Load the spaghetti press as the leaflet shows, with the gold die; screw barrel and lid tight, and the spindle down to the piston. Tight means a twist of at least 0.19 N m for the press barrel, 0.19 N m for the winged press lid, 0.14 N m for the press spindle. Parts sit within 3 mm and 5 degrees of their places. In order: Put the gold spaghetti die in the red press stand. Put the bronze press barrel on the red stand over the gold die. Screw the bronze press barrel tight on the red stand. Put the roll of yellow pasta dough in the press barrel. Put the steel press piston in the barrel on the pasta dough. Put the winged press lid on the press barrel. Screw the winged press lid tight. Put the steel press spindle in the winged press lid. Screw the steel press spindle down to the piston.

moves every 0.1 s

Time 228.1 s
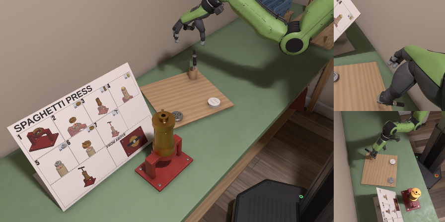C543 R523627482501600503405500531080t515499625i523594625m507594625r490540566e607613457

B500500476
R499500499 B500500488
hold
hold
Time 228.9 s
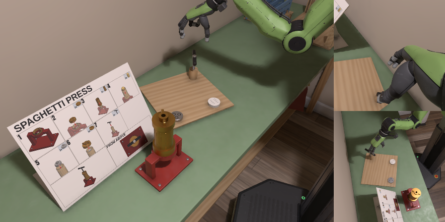C543 R527628488501600503407500537079t515499625i523594625m507594625r490540566e611613459

R509522526500511500500
R512528534500514501500m500497500
R514530538500515501500t500502500
R515528536500514501500t500504500i500497500m500497500
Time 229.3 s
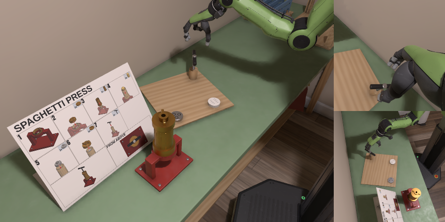C543 R531638499501600502414500551072t515502625i523589625m506590625r490540566e618614467

R512520527500510502500t500501500i501500500m500499500
R508513518501506501500t500504500i500498500m500497500
R504506510501503501500t500499500i500501500m500501500
Ri500501500
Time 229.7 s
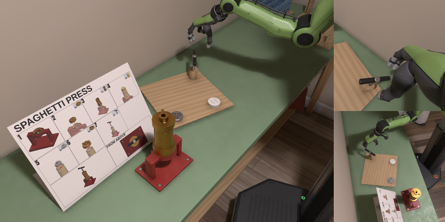C543 R535646509500600502422499562067t515506625i524588625m506587625r490540566e623614471

hold
hold
R497509502499500499500
R493518504
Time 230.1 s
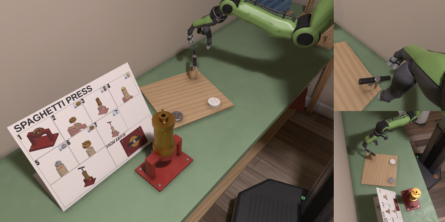C543 R534649510500600502422499563070t515504625i524589625m506589625r490540566e623614471

R489527505499500500500
R488532505498500500500
R492529503499499500500
R497521501
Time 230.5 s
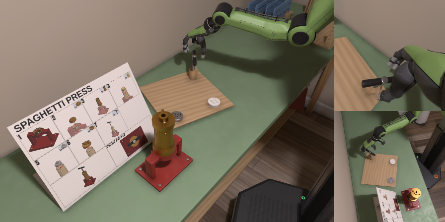C543 R530661512501600500422501562070t515504625i524589625m506589625r490540566e618613471

R501516500
R501512500
R500507500
hold
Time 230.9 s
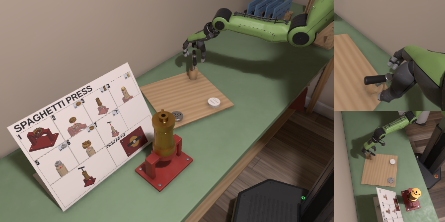C543 R530665512500600500421500562070t515504625i524589625m506589625r490540566e618613470

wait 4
R501500500
hold
hold
hold
Rt500503500i500495500m500495500
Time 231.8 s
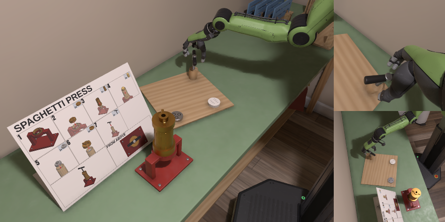C543 R531665512500600500421500562070t515504625i524589625m506589625r490540566e618613470

hold
Ri500495500m500495500
Rt500503500i500495500m500495500
Ri500495500m500495500
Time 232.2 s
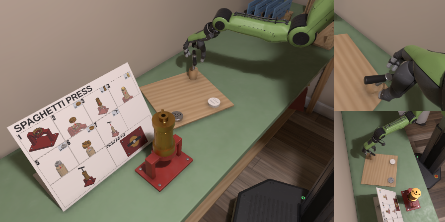C543 R531665512500600500421500562059t515508625i524582625m506582625r490540566e618613470

Rt500503500i500495500m500495500
Rt500503500i500495500m500495500
Ri500495500m500495500
Rt500503500i500495500m500495500
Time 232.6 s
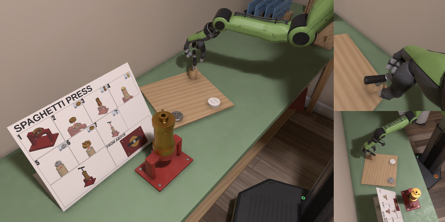C543 R531665512500600500421500562050t515511625i524576625m506576625r490540566e618613470

Rt500503500i500495500m500495500
Rt500504500i500495500m500495500
Rt500505500i500495500m500495500
Rt500505500i500495500m500495500
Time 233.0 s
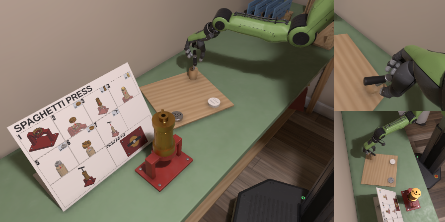C543 R531665512500600500421500562039t515515625i524569626m506570626r490540566e618613470

Rt500505500i500495500m500495500
Rt500506500i500494500m501500500
Rt500506500i500494500m500501500
Rt500507500i500494500
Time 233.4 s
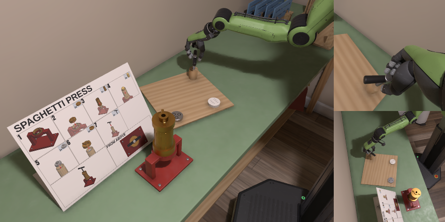C543 R531665512500600500421500562028t515522625i524562626m506569626r490540566e618613470

Rt500507500i500494500
Rt500507500i500494500
Rt500507500i500494500
Rt500503499i500498499m500499499
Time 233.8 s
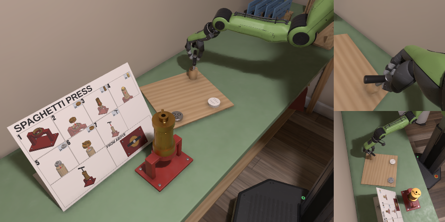C543 R531665512500600500421500562020t515528625i525558626m506569626r490540566e618613470

R500500500t500507498i499496498m500496499r500500499
Rt501512496i498494497m500494498r500500497
Rt502515496i498492497m500493498
Rt501512497m500496499r500500497
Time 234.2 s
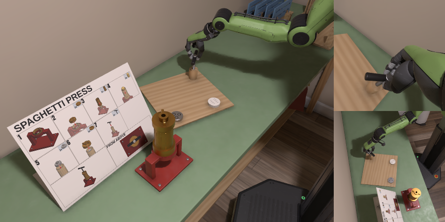C543 R531665512500600500421500562016t515530624i524558625m506565625r490540563e618613470

Rt501509498r500500497
R500495500
R500487500r500500497
R500479500500501500500r500501497
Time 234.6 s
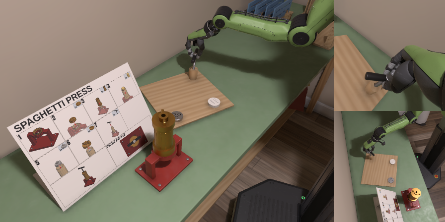C543 R531662512500600500422500562016t515530624i524557625m506565625r490541560e619613470

R500474500500502500500
R499472499t501511497r500501498
R499471499500501500500t501513496i498492497m500497498r500501498
R499467498500501500500t502514496i498491497m500496499
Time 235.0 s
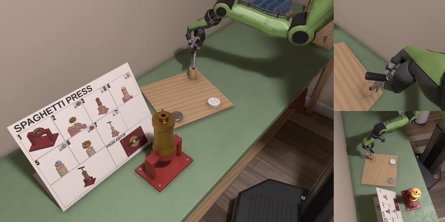C543 R530650512500600500423500564015t515530624i524557625m506565624r490542557e618613472

R499460496500501499500r500501499
R498451490500499499500m500496499
R497444482500496499500
R496441475499494499500
